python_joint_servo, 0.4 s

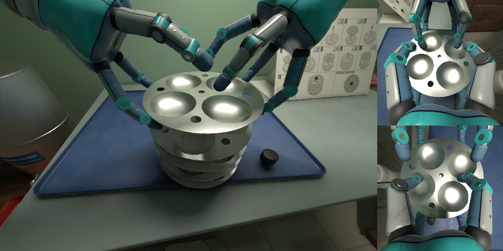R joints 51 55 -48 130 86 -67 122, 334 -91 175, -2 60 -80, 71 -56 -43, 85, tips 0 -49 123, 49 0 123, 0 49 123, -50 0 123. L joints 83 53 -89 127 -99 21 -42, 334 -6 186, -1 -79 -61, -70 -44 57, 114, tips 0 64 123, 63 0 123, 0 -64 123, -64 0 123. Torso joints 488. Base. Head -6 42. Camera 160 -9 257, 74 -8 -67, -10 -99 0
right.servo_j([0.891, 0.953, -0.843, 2.269, 1.507, -1.176, 2.130])
right.gripper.move(0.085)
right.move_thumb(0.000, -0.049, 0.123)
right.move_index(0.049, 0.000, 0.123)
right.move_middle(0.000, 0.049, 0.123)
right.move_ring(-0.050, 0.000, 0.123)
left.servo_j([1.448, 0.920, -1.560, 2.210, -1.733, 0.374, -0.732])
left.gripper.move(0.114)
left.move_thumb(0.000, 0.064, 0.123)
left.move_index(0.063, 0.000, 0.123)
left.move_middle(0.000, -0.064, 0.123)
left.move_ring(-0.064, 0.000, 0.123)
torso.move(0.488)
base.move(0.000, 0.000, 0.000)
head.move(-0.104, 0.734)

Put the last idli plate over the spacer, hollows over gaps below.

right.servo_j([0.877, 0.949, -0.854, 2.269, 1.488, -1.168, 2.125])
right.gripper.move(0.084)
right.move_middle(0.000, 0.049, 0.124)
right.move_ring(-0.050, 0.000, 0.124)
left.servo_j([1.428, 0.913, -1.564, 2.209, -1.766, 0.372, -0.720])
left.gripper.move(0.113)
left.move_thumb(0.000, 0.064, 0.124)
left.move_index(0.064, 0.000, 0.123)
left.move_middle(0.000, -0.063, 0.123)
left.move_ring(-0.063, 0.000, 0.123)
